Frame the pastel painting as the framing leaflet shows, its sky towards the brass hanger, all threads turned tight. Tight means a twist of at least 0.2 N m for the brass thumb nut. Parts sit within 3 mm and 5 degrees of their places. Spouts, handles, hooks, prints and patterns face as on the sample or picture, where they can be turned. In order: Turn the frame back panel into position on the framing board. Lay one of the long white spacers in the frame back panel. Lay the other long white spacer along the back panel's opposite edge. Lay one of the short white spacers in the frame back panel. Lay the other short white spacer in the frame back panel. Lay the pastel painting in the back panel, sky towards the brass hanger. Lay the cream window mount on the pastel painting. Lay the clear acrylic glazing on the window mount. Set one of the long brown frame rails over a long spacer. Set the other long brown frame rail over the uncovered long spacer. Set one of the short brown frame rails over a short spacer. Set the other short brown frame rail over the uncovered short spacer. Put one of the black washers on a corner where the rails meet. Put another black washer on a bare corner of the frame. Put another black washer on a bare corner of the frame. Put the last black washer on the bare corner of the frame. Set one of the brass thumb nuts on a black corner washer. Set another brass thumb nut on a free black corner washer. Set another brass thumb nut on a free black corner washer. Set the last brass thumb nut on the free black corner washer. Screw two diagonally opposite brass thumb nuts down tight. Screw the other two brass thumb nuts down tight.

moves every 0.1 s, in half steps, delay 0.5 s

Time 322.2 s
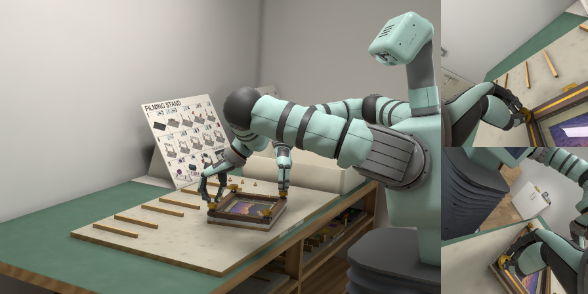C512 R550621690500600500483500402008t513529604i520549605m505550606e621566728 L499620654499600500600501500008t512471604i520450605m506451605e515549584

R500506500502586499500 L502506499499586498500i500500501
R500508500502604499500t500501500i500501501 L502506496500602497500e470532415
R501508502500606500500 L500506497500606497500
R503506500500598500500 L499508498499602498500
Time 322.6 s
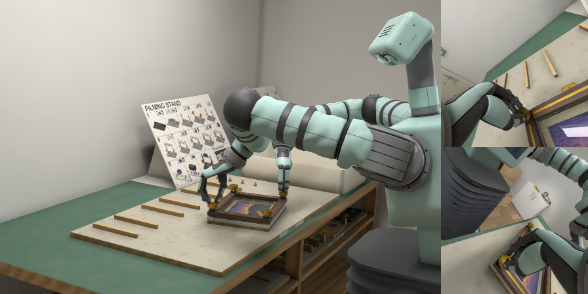C512 R550621690500600500482500402008t513529604i520549605m505550605e621566728 L499621654499600500600501499008t512472605i520450605m506451605e515550584

R503508500499592498500i500502501 L499508496499594498500i500501500
R503508500499592498500 L499508496499592498500
R503508500500594500500 L499508498500594500500e494552484
R500508500501600502500i500502501 L497508500498598501500e497574503
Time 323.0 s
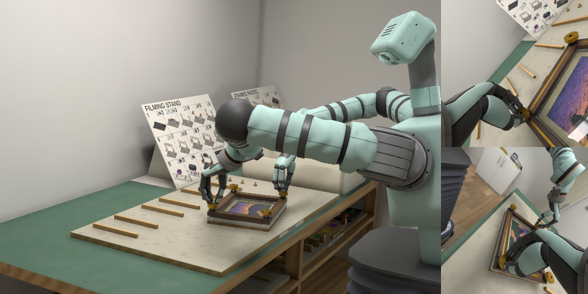C512 R550621690500600501427501432008t513528605i520548605m505549605e631561730 L499621654500600500581500441009t512471604i520450606m506450605e510554571

R500508500500604500500 L497508497498604501500
R500506500500606500500i500503501 L499508498499608498500
R500506500500608500500e398484464 L499508498500608497500
R500504500500588500500 L502504499502588499500
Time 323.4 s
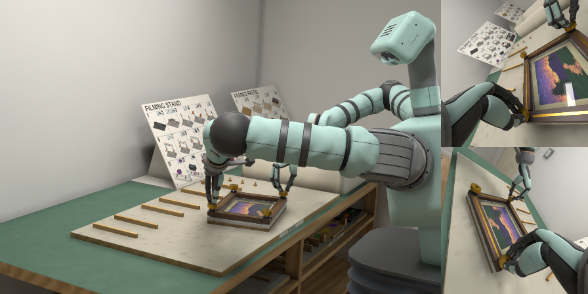C512 R550621690501600500400501496008t513529605i520549605m505550605e633556730 L499621654500600499521499402008t512471604i520451606m506450605e508559560

R502498499502544499500 L502498499501546502500i500499500
R502494499502492499500i501504501 L500496500498492501500
R502494499500440500500 L502496499498438501500
R504496499500406500500i500501500 L503496497500404503500e483472422
